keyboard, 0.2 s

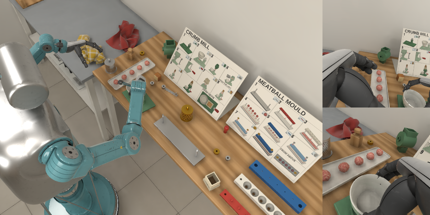R -131 1229 961, -37 91 18, 46 1 89, 74, tips 15 5 124, 24 94 125, 6 93 125. L -329 1066 1024, 69 61 -37, -49 2 -87, 96, tips 15 12 123, 24 -105 124, 6 -106 125. Base. Camera 2150, 1 83 56, 100 -1 0

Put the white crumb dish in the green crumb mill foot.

R> f4 s1 q1 x15
